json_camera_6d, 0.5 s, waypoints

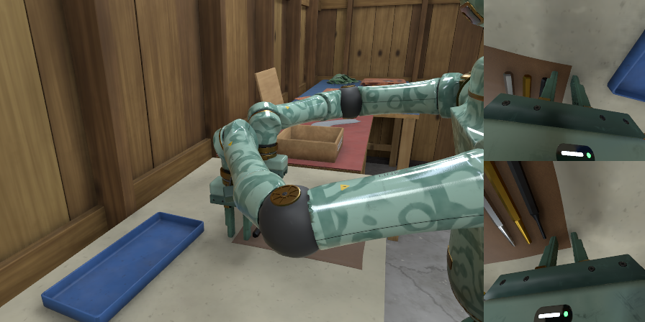R 58 100 925, 2 94 34, -92 -11 37, 26. L -6 157 781, 3 94 34, -93 -10 35, 26. Base. Camera 423, -2 -94 -34
{"right": {"position": [0.058, 0.100, 0.925], "rotation": [-0.387, 0.317, -0.866, -0.922, -0.111, 0.371], "gripper": 0.026}, "left": {"position": [-0.006, 0.157, 0.781], "rotation": [-0.363, 0.327, -0.873, -0.931, -0.099, 0.350], "gripper": 0.026}, "base": [0.000, 0.000, 0.000]}

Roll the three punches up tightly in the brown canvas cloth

{"right": {"position": [0.057, 0.106, 0.928], "rotation": [-0.387, 0.317, -0.866, -0.922, -0.111, 0.372], "gripper": 0.026}, "left": {"position": [-0.006, 0.162, 0.783], "rotation": [-0.363, 0.326, -0.873, -0.932, -0.099, 0.350], "gripper": 0.026}, "base": [0.000, 0.000, 0.000]}
